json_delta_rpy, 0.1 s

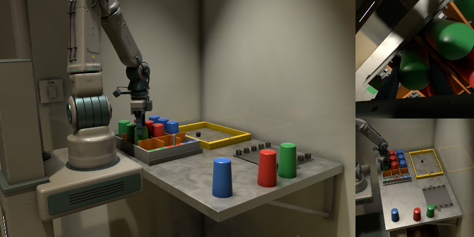R 302 134 96, 0 0 -100, 63 77 0, 47. Base. Camera -288 -1002 413, 54 81 -21, 83 -56 -3

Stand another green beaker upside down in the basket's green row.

{"arm": {"position": {"x": -0.1, "y": -0.1, "z": -0.4}, "grip": 0.54}}
